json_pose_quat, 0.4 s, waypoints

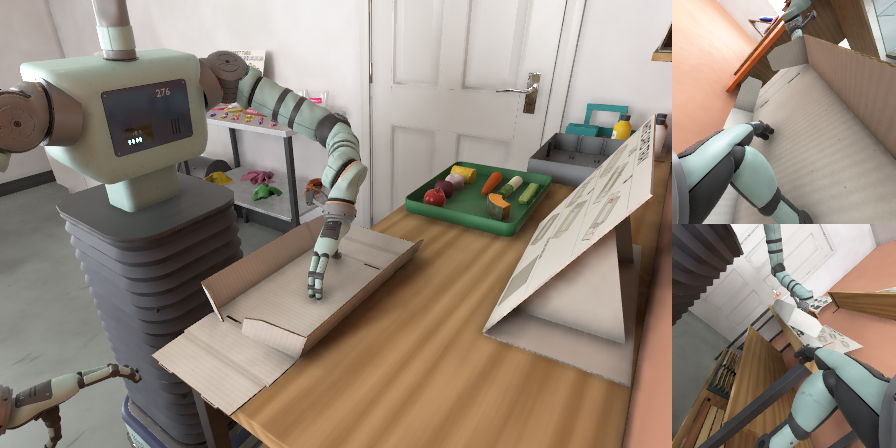R 397 -359 803, 15 41 -90, 31 84 44, 81, tips 13 -31 89, 18 110 89, 3 111 91. L 517 40 857, 2 -2 -100, -33 94 -2, 81, tips 12 32 89, 17 -110 90, 3 -111 91. Base. Camera 951 -472 1315, -55 70 -45, 80 60 -4
{"right": {"position": [0.397, -0.359, 0.803], "rotation": [0.040, 0.173, 0.959, 0.220], "gripper": 0.081, "thumb": [0.013, -0.031, 0.089], "index": [0.018, 0.110, 0.089], "middle": [0.003, 0.111, 0.091]}, "left": {"position": [0.517, 0.040, 0.857], "rotation": [0.007, -0.170, 0.985, -0.011], "gripper": 0.081, "thumb": [0.012, 0.032, 0.089], "index": [0.017, -0.110, 0.090], "middle": [0.003, -0.111, 0.091]}, "base": [0.000, 0.000, 0.000]}

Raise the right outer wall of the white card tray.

{"right": {"position": [0.425, -0.315, 0.786], "rotation": [0.041, 0.173, 0.957, 0.231], "index": [0.018, 0.109, 0.090]}, "left": {"position": [0.516, 0.043, 0.843], "rotation": [0.000, -0.167, 0.986, 0.000], "thumb": [0.012, 0.024, 0.096], "index": [0.018, -0.110, 0.090], "middle": [0.006, -0.088, 0.099]}}
